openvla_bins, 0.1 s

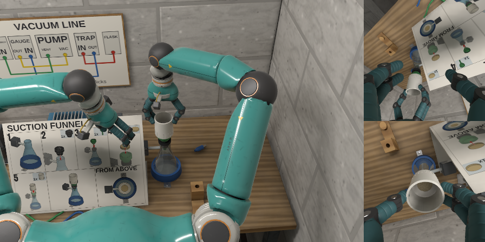R -55 -7 1242, -1 72 70, -99 -12 11, 49, tips 0 -33 145, 12 33 146, -12 33 146. L -184 35 1100, 20 49 85, -84 -37 41, 68, tips 0 43 146, 12 -42 147, -12 -42 147. Base. Camera 1097, 0 -73 -68

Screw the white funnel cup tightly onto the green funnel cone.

128 128 128 128 127 128 72 128 121 130 128 134 129 128 134 129 128 128 128 128 128 128 138 128 128 128 128 128 128 128 128 128 128 128 128
